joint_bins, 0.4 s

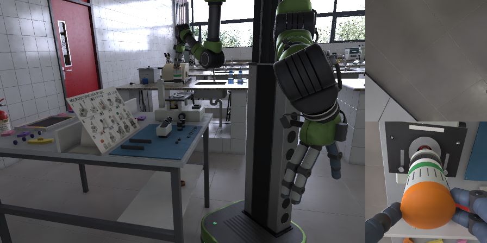R joints 89 -2 128 -14 -86 -144, 86 -628 352, 18 -12 -98, 57 82 0, 46, tips 0 -31 144, 12 32 146, -12 32 146. L joints 41 33 49 -27 -113 -44, 443 595 174, 0 0 -100, -100 0 0, 126, tips 0 75 145, 12 -74 147, -12 -74 147. Torso joints 819. Base. Camera 889 856 438, -47 -84 -27, -87 50 -4

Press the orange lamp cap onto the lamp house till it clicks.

128 129 127 128 129 128 63 128 129 127 128 128 128 128 128 128 128 127 130 128 127 128 255 128 128 128 128 128 128 128 128 128 128 128 128 128
